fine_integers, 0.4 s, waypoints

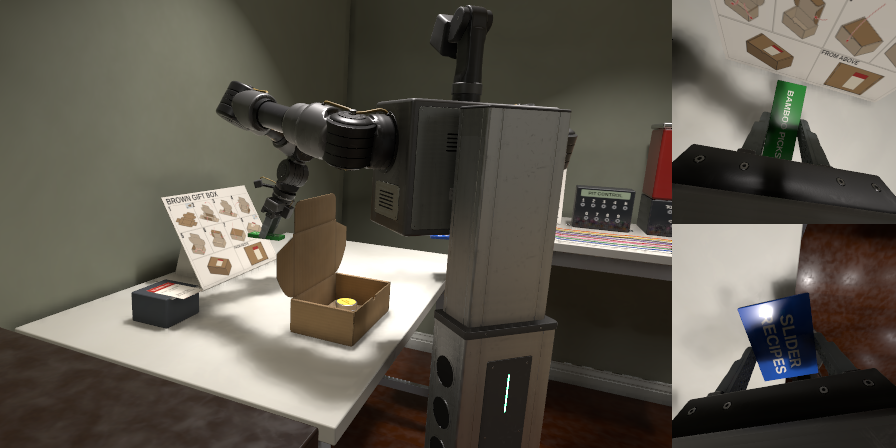R 464 -228 162, 0 0 -100, -43 -90 0, 79. L 554 338 160, 26 31 -92, 77 -64 0, 38. Base. Camera -858 603 476, 93 -32 -19, -32 -95 4
46396,-22810,16222,-30627,6857,69,7925,55432,33769,16022,-26402,-12286,-5514,3844,0,0,0

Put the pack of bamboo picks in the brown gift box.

46312,-22699,16283,-30631,6853,47,6927,55229,33894,16049,-26406,-12288,-5533,0,-3581,-192,1078
